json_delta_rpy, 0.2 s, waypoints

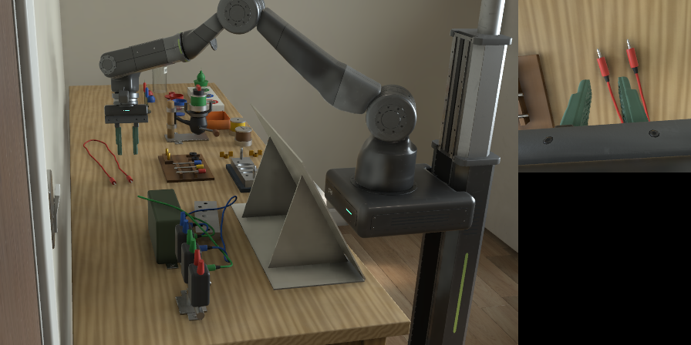R 667 -304 82, 1 24 -97, 100 -3 0, 29. Base. Camera 787 1460 692, -25 -90 -36, -97 25 4

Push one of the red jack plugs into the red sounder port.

{"arm": {"position": {"x": 0.8, "y": 8.4, "z": -49.9}}}
